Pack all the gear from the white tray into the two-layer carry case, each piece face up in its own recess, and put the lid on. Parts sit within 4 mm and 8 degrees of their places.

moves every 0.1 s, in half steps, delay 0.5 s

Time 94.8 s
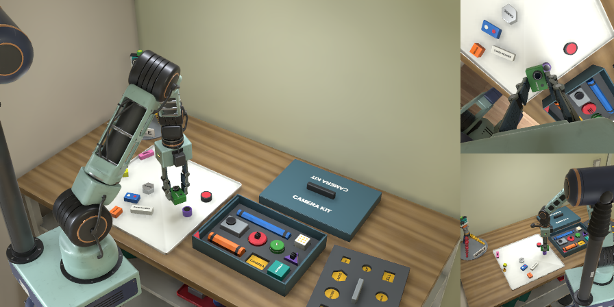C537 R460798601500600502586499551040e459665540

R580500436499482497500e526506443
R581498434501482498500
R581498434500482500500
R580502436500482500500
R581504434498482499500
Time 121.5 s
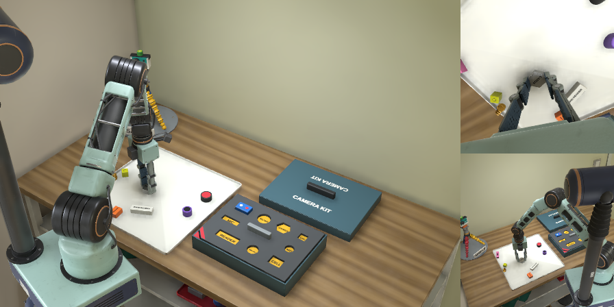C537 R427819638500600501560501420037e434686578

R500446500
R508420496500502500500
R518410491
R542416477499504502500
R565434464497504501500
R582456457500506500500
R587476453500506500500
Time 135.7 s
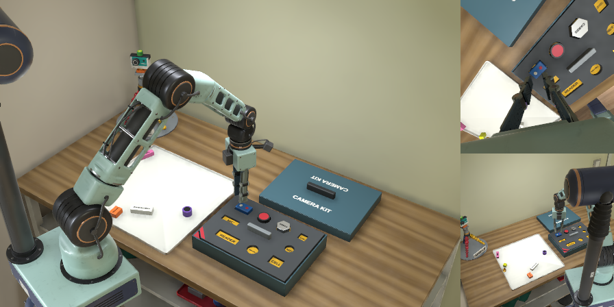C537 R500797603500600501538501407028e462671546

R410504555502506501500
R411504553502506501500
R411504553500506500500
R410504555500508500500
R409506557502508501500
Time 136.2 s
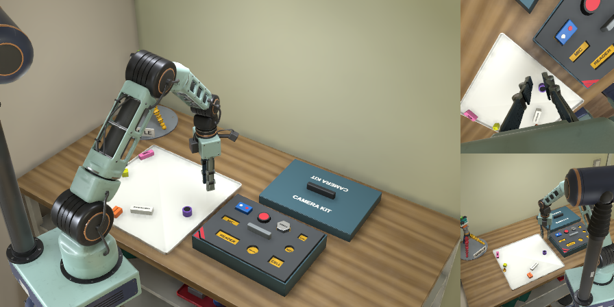C537 R474798619501600501532500405028e451671556

R410506555502506501500
R410504555502506501500
R411504553500506500500e463524533
R411506553500506500500
R411506553502506501500
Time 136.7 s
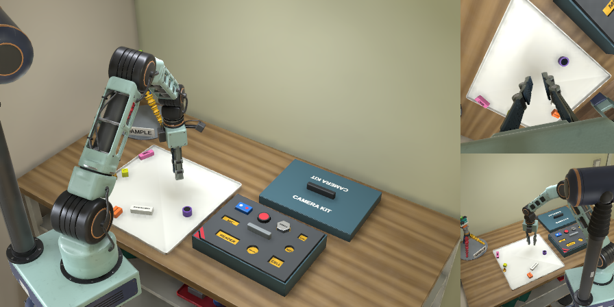C537 R449799634501600501526501403028e439674566

R408506554502506501500
R411510553502506501500
R423520547
R439528536
R465532523
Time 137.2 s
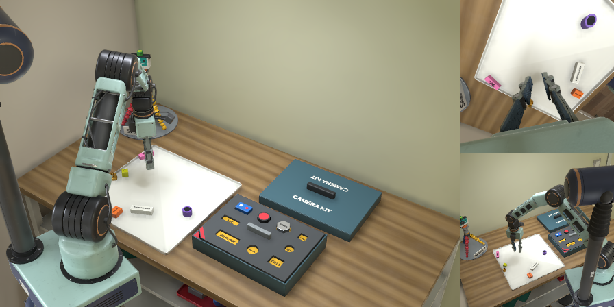C537 R424801649500600501520501402028e427681576

R487532508
R499520502
hold
R500500500500502500500
hold
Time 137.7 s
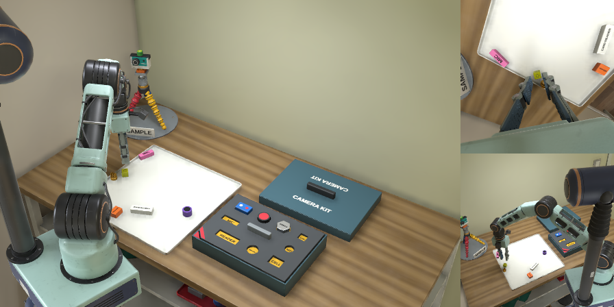C537 R406806660500600501517501401028e416692585

hold
hold
R499518494
R498536492500502500500
R497542493
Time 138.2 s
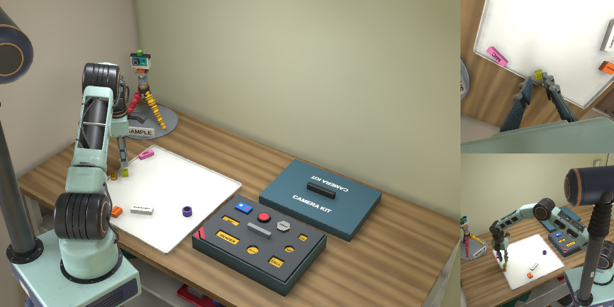C537 R405809660500600501516501401028e416693585

R498534499
R500526500
R500516500
R500508500
hold
hold
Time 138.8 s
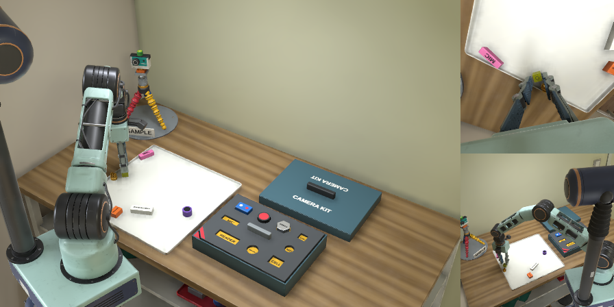C537 R405816659500600501515501401028e416697587

R500500500500500500484
hold
hold
hold
hold
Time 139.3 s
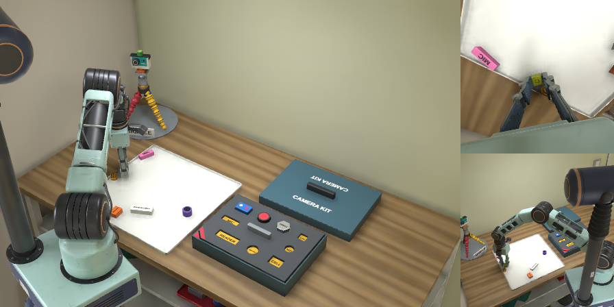C537 R405819659500600501515501401028e415698588

hold
R500472500
R503440499
R512414493500498500500
R524406485499494502500
R548416472499490502500
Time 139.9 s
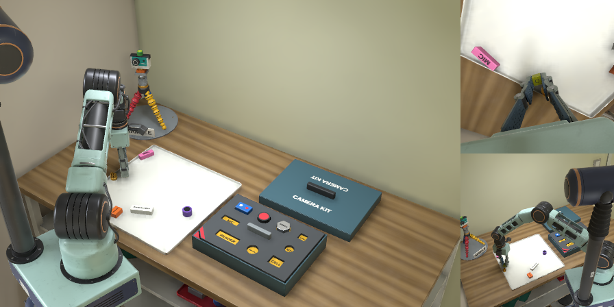C537 R405819659500600501515501401021e415698588

R570436458499486502500
R583462448498484499500
R591480443498486499500e554462459
R595492441498486499500
R595498441499486502500
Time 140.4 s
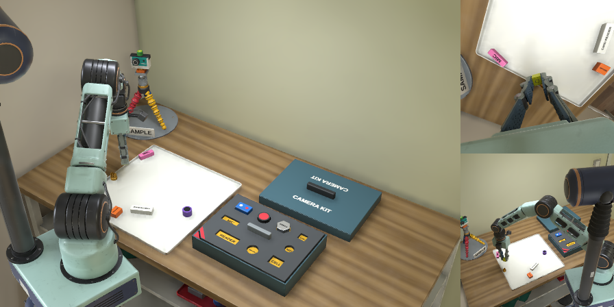C537 R409800656499600502519502402021e419684579

R592500442497484501500
R594500443498484499500
R594500443500486500500
R595500441500486500500
R595500441498486499500
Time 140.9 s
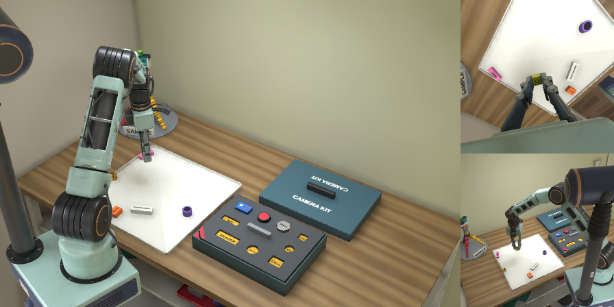C537 R433792641500600502532502405021e434673567

R594500443499486497500
R594500443498484499500
R595500441500484500500
R594500443500486500500
R595500441499486497500
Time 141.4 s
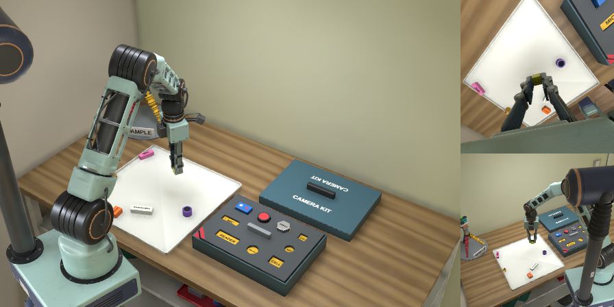C537 R459792625499600501546502411021e446668557

R594500443499486497500
R595500441500486500500
R595500441500484500500e548514460
R592502442500484500500
R594500443501486498500
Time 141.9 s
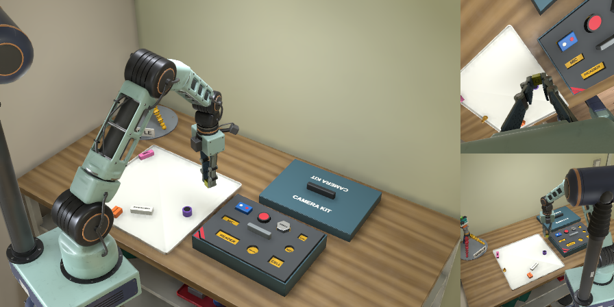C537 R486792610500600501558501419021e457668547

R594500443501486498500
R592502442498484499500
R595502441498484499500
R594502443501486498500
R591506443501488498500
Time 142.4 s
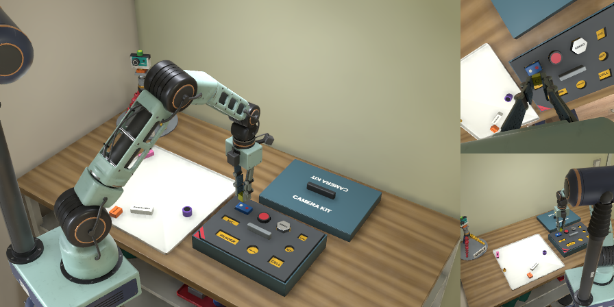C537 R512792593500600502569501428021e469671536

R581518451501490498500
R566530460498494499500
R538536475
R513534492
R501522498
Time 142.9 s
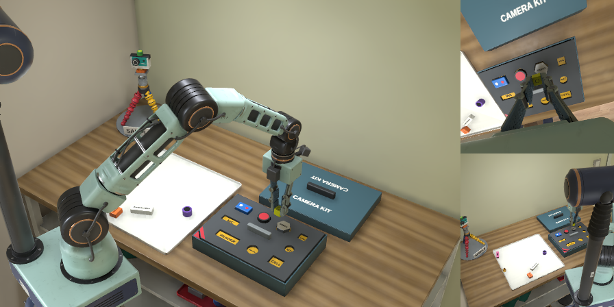C537 R538793577500600502579501438021e481680528

R500508500501498498500
hold
hold
hold
R502512501
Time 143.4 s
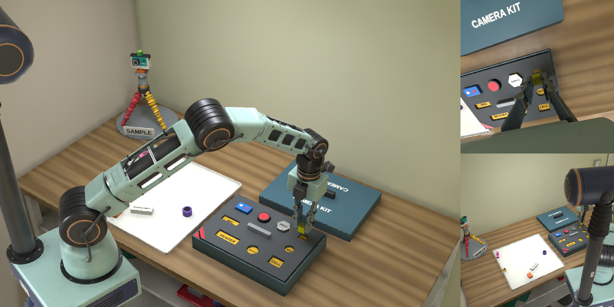C537 R550801570500600501581501441021e487688527

R503524502
R502526501
R500520500
R500514500498500499500
R500512500
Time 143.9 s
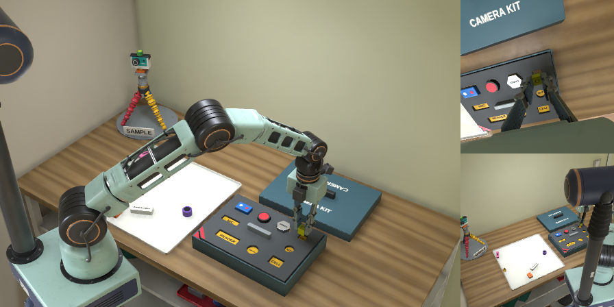C537 R550801570501600502581501442021e488688526

hold
hold
hold
R500500500502500501511
hold
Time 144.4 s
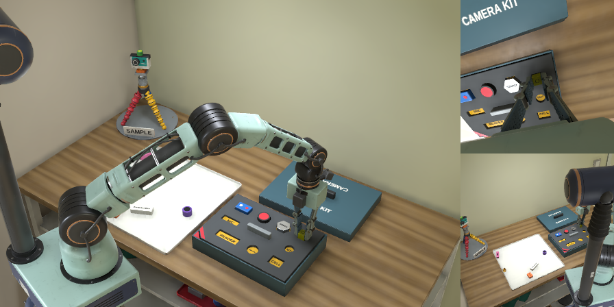C537 R551807570501600501581500442021e489691528

hold
hold
hold
hold
hold
